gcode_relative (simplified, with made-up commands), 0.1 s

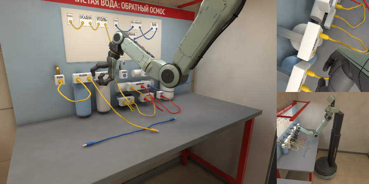R 728 98 250, 57 70 -43, -13 -45 -89, 12, tips 22 34 129, 23 79 130, 8 52 89, -14 49 79. Base. Camera -41 609 396, 64 -73 -24, -76 -65 -1

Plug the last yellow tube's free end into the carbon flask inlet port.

G91 G1 X-6.2 Y-1.4 Z0.7 A-5.2 B-1.2 C3.2 S10.8
M100 (index) 0.0 -0.9 -0.2
